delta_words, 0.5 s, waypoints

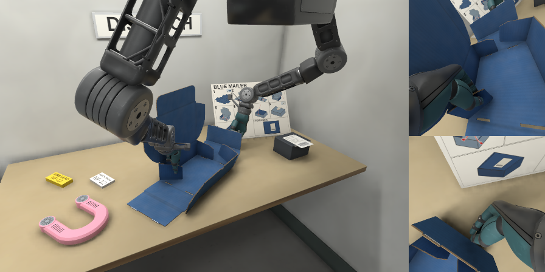R 115 509 1025, -52 54 -66, 24 83 50, 0, tips 15 38 125, 24 51 126, 7 51 126, -10 40 66. L -111 527 803, -1 100 1, -10 1 -100, 0, tips 17 -41 124, 17 -52 125, 6 -45 63, -10 -43 56. Base. Camera 577, 0 43 90, 100 0 0

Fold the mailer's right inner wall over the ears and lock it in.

R left 30 up 18 near 44 tipaway 0 open 14t500492500i500510500m500511500r500500500 L down 11 near 6 tipnear 1 cw 1 open 1t500479491i503520491m500500500r500501500 B500500500
